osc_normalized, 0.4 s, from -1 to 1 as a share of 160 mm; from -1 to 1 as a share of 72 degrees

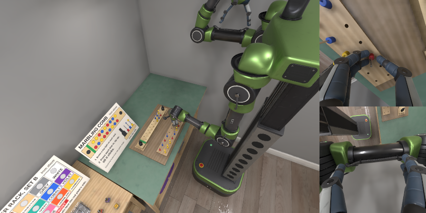R 260 -220 1526, 0 0 -100, 100 0 0, 126, tips 0 -75 146, 12 74 147, -12 74 147. L 460 153 845, 0 0 -100, 81 -59 0, 15, tips 0 17 146, 12 -16 147, -12 -15 147. Base. Camera 77 759 1898, 42 -50 -76, -83 -55 -9

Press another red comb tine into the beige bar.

[0.000, 0.000, 0.000, 0.000, 0.000, 0.000, -1.00, 0.000, 0.000, 0.000, 0.000, 0.000, 0.000, 0.000, 0.000, 0.000, 0.000, 0.000, 0.000, 0.000, 0.000, 0.000, 0.92, 0.000, -0.032, 0.000, 0.000, 0.032, 0.000, 0.000, 0.033, 0.001, 0.000, 0.000, 0.000]
